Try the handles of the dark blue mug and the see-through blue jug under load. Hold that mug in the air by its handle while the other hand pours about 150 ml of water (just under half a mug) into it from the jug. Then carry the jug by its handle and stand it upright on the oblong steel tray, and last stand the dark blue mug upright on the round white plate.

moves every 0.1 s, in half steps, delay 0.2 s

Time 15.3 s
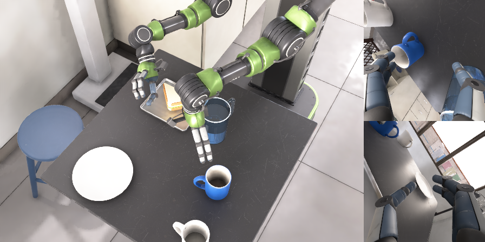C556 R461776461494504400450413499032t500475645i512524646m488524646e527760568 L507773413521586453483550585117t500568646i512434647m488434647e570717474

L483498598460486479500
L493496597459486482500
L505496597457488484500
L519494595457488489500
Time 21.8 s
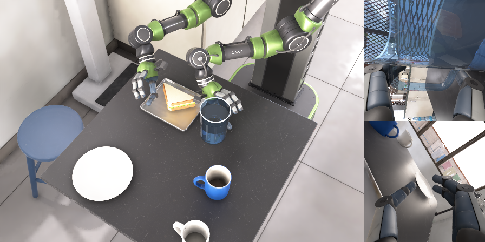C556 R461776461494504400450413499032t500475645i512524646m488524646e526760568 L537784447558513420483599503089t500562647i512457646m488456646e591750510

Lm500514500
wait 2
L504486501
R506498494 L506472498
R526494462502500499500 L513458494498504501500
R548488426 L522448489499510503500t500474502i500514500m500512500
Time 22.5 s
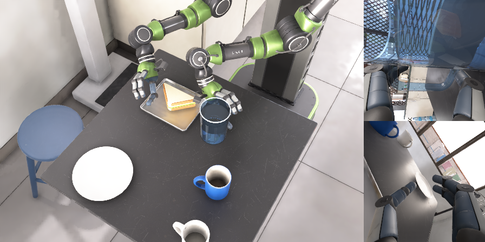C556 R461776461494504400450413499032t500475645i512524646m488524646e526760567 L537783447558513420484599504083t500561647i512461645m488461645e592751510

R567490401502498499500 L538446482499518503500
R578494394 L555446474499524503500
R584502394 L568448468499528503500
R587508397502500499500 L577450465497532503500
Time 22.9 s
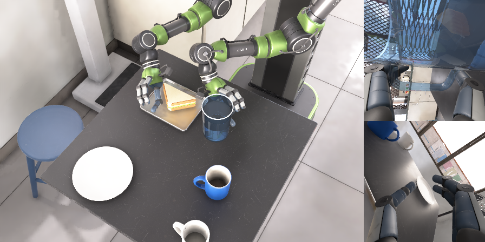C556 R467775451494505400449414499032t500475645i512524646m488524646e526759565 L540776445554513417485599505083t500561647i512461645m488461646e597753510

R591514402 L583448463497534505500
R593516404 L585448465497534505500
R594518405501498502500 L585446465497536503500
R592518406499496503500 L583446465497536503500
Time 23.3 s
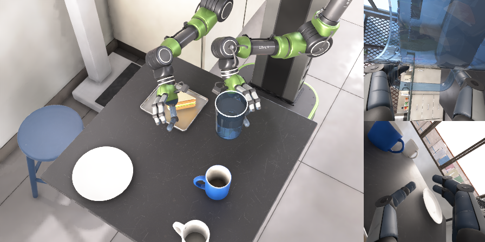C556 R484777431494506400449414498032t500475645i512524646m488524646e528758556 L553768438535513407486599509083t500561647i512461645m488461646e619761514

R586518406 L579450465499538503500
R578518406498498501500 L573454465499538504500
R563520407497498499500 L559466467499538504500
R546520414 L542476468499538504500
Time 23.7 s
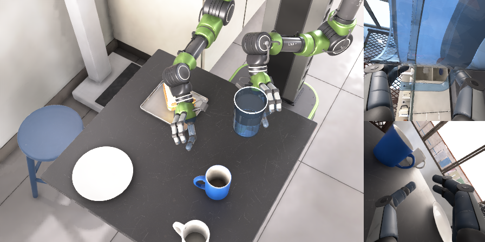C556 R497780416495506400450413497032t500475645i512524646m488524646e529756549 L565760432517513402488599511083t500561647i512461645m488461646e633762518

R528514441 L523490472499536503500
L506500473499532503500
L489512478499528504500
L476522483499524504500t500475502
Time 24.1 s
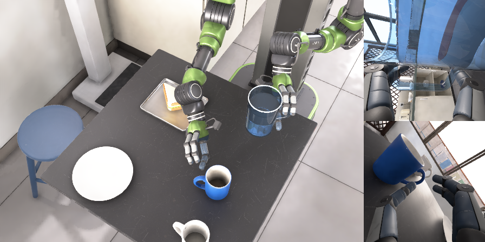C556 R506784401496504400450414498032t500475645i512524646m488524646e528751537 L573757426494513401491599514083t500561647i512461645m488461646e644762525

L466530486499522504500
L460532485501520504500
L460534485501520504500
R501498502 L460532487503518503500
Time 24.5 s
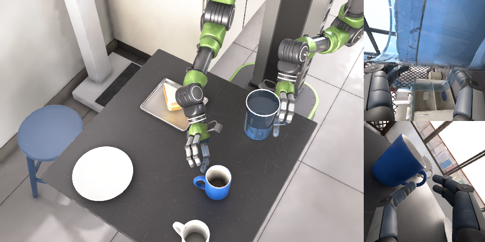C556 R507784400496505400450414498032t500475645i512524646m488524646e528750536 L568761422478512403493599514083t500562646i512461645m488461646e645761527

L472522492503514503500
hold
L496500501
hold
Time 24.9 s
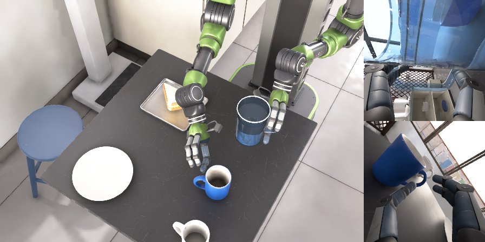C556 R507784400496505400449414498032t500475645i512524646m488524646e528750536 L562767419468512406494599515083t500562646i512461645m488461646e643762526

hold
hold
L501496504504500505500
L499494504
R499496503
